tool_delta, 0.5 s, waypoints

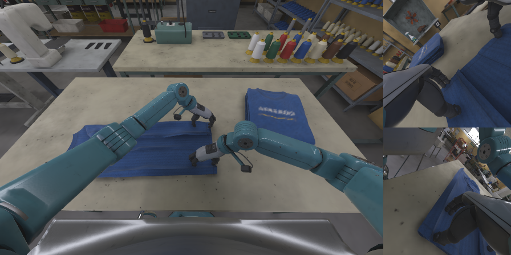R 52 513 188, -1 100 1, -100 -1 0, 60, tips 15 9 125, 21 84 125, 4 84 126. L 54 514 385, 1 100 0, -100 1 0, 60, tips 15 -9 124, 22 -83 125, 4 -84 125. Base. Head 0 54. Camera 531, 0 81 58, 100 0 0

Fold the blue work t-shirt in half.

R500499504500501501477t500504500i500491500m500490500 L500501503500500501484t500493500i500509500m500509500 B500501500 E500500
